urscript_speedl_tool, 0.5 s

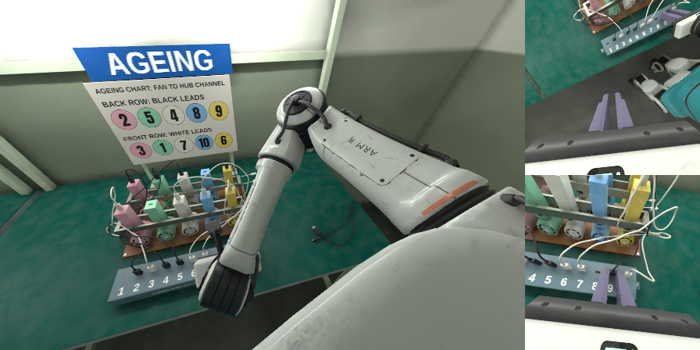R -92 503 230, -14 81 57, 97 0 24, 15. L -384 227 -13, 0 100 0, 100 0 -4, 14. Base. Head -31 42. Camera 567, 0 67 74, 100 0 0

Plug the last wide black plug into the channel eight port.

speedl(in_tool([0.006, 0.000, -0.011, 0.01, 0.01, 0.00]), a=5) # right
rq_move(200) # right
speedl(in_tool([0.000, 0.000, 0.000, 0.00, 0.00, 0.00]), a=5) # left
rq_move(226) # left
set_base([0.000, 0.000, 0.000])
set_head([0.00, 0.00])
